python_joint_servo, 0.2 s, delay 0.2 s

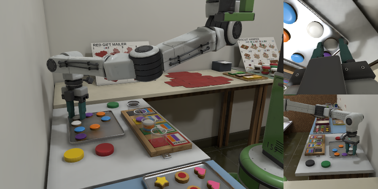R joints -29 75 85 67 -74 -89 -96, 907 -83 22, 0 1 -100, 85 -53 0, 44. Torso joints 336. Base. Camera 811 800 372, -19 -94 -30, -98 20 -1
arm.servo_j([-0.500, 1.307, 1.479, 1.168, -1.286, -1.551, -1.672])
arm.gripper.move(0.044)
torso.move(0.336)
base.move(0.000, 0.000, 0.000)

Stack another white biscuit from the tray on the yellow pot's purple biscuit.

arm.servo_j([-0.503, 1.307, 1.478, 1.168, -1.288, -1.553, -1.667])
arm.gripper.move(0.035)
